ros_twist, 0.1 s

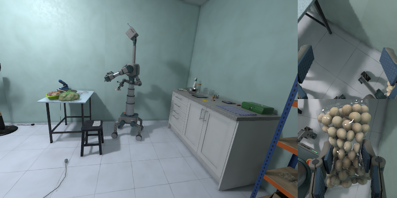R 294 -217 109, 47 27 -84, 49 -87 0, 41. L 480 -135 258, 51 -46 -73, -68 -74 -1, 96. Base. Camera -350 2185 584, 1 -97 -25, -100 -3 9

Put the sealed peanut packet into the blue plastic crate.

right_twist: {linear: {x: 0.000, y: 0.000, z: 0.000}, angular: {x: 0.00, y: 0.00, z: 0.00}}
right_gripper: {position: 0.041}
left_twist: {linear: {x: 0.003, y: -0.003, z: -0.002}, angular: {x: 0.00, y: 0.00, z: 0.00}}
left_gripper: {position: 0.096}
cmd_vel: {linear: {x: -0.004, y: 0.048}, angular: {z: 0.13}}
